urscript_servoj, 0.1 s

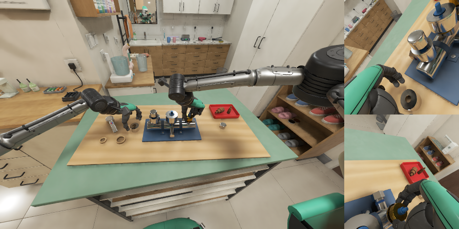R joints 110 37 -111 107 68 -98 130, 501 -179 969, 2 0 -100, 49 -87 1, 28, tips 13 25 124, 25 67 125, 6 68 125, -10 43 56, -22 42 51. L joints 70 44 -70 101 61 -59 20, 544 85 929, 0 -1 -100, -81 59 -1, 64, tips 15 -7 124, 24 -86 125, 6 -86 125, -10 -41 66, -22 -39 59. Torso joints 272. Base. Head -11 36. Camera 127 -17 1333, 73 -16 -67, -19 -98 2
servoj([1.9188, 0.6537, -1.9402, 1.8760, 1.1825, -1.7135, 2.2629]) # right
rq_move(181) # right
set_thumb([0.013, 0.025, 0.124]) # right
set_index([0.025, 0.067, 0.125]) # right
set_middle([0.006, 0.068, 0.125]) # right
set_ring([-0.010, 0.043, 0.056]) # right
set_little([-0.022, 0.042, 0.051]) # right
servoj([1.2248, 0.7738, -1.2238, 1.7674, 1.0697, -1.0319, 0.3479]) # left
rq_move(85) # left
set_thumb([0.015, -0.007, 0.124]) # left
set_index([0.024, -0.086, 0.125]) # left
set_middle([0.006, -0.086, 0.125]) # left
set_ring([-0.010, -0.041, 0.066]) # left
set_little([-0.022, -0.039, 0.059]) # left
set_torso([0.272])
set_base([0.000, 0.000, 0.0000])
set_head([-0.1966, 0.6353])

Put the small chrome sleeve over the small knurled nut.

servoj([1.8895, 0.5775, -1.9149, 1.7571, 1.2951, -1.8198, 2.4421]) # right
rq_move(220) # right
set_thumb([0.019, 0.050, 0.116]) # right
set_index([0.022, 0.055, 0.121]) # right
set_middle([0.006, 0.056, 0.121]) # right
set_ring([-0.010, 0.043, 0.055]) # right
servoj([1.2257, 0.7740, -1.2232, 1.7677, 1.0711, -1.0330, 0.3474]) # left
rq_move(83) # left
set_thumb([0.016, -0.007, 0.124]) # left
set_ring([-0.010, -0.041, 0.065]) # left
set_base([0.000, 0.000, 0.0002])
